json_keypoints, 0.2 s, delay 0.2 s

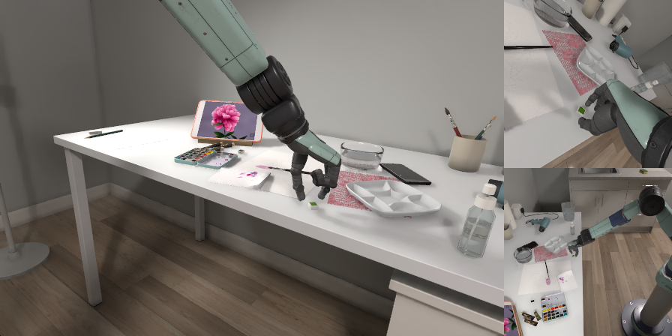R 617 321 774, 0 0 -100, 100 3 0, 15, tips 15 26 125, 15 68 125, 6 44 74, -10 40 66, -22 39 60. Camera 390 -220 1019, 18 93 -33, 98 -17 4
{"arm": {"points": [616.6, 321.1, 893.6, 599.4, 320.8, 773.5, 634.3, 322.0, 773.6], "thumb": [15.0, 25.7, 124.5], "index": [15.4, 67.6, 125.1], "middle": [5.8, 43.8, 74.1], "ring": [-10.2, 40.4, 66.3], "little": [-21.6, 39.3, 59.9]}}

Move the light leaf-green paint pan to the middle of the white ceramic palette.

{"arm": {"points": [620.4, 322.8, 890.0, 603.0, 322.4, 770.0, 638.2, 323.6, 770.1], "index": [15.1, 67.9, 125.1], "middle": [5.8, 43.7, 74.1], "ring": [-10.2, 40.0, 66.1], "little": [-21.4, 39.3, 60.0]}}
